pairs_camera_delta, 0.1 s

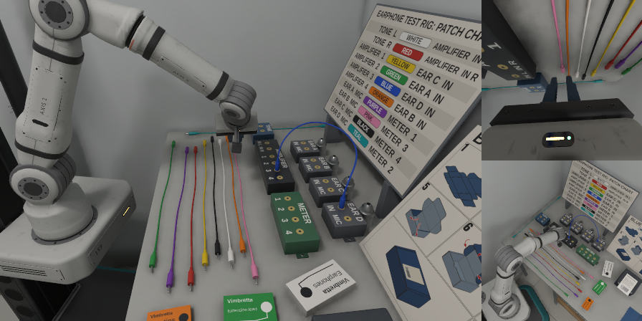R -16 -68 897, -4 31 95, -100 7 -7, 17. Camera 1281, -1 -85 -53

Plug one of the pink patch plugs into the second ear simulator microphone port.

position x=-3 y=+10 z=+35 rotation rx=+0.0 ry=-0.4 rz=-0.3
